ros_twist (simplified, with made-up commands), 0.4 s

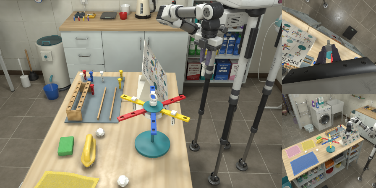R 497 362 1224, 1 0 -100, -43 90 -1, 19. Base. Camera 1054 1250 1741, -23 -79 -57, -96 28 -1

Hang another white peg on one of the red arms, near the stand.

twist: {linear: {x: 0.000, y: 0.000, z: 0.000}, angular: {x: 0.00, y: 0.00, z: 0.00}}
gripper: {position: 0.000}
cmd_vel: {linear: {x: 0.040, y: 0.129}, angular: {z: -0.151}}
